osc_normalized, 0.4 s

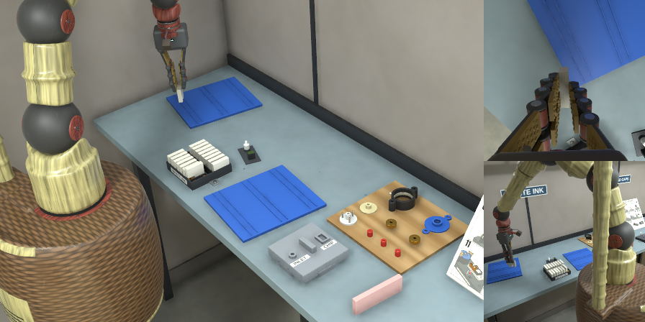R 580 239 135, 1 1 -100, 69 -73 0, 11. Base. Camera -620 -1279 1171, 56 60 -57, 68 -73 -9

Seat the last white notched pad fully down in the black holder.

[-0.374, -0.512, -0.003, 0.001, 0.010, -0.475, 0.89, 0.000, 0.000, 0.000]
